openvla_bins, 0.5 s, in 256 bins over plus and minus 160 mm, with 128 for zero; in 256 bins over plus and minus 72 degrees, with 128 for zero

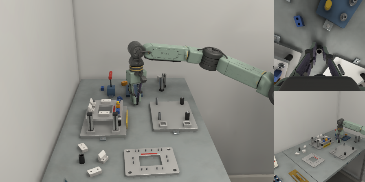R -3 38 1496, 0 92 40, 89 -18 41, 18. Base. Camera 669, -1 -92 -40

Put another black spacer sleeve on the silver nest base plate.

128 124 126 128 128 128 1 128 128 128
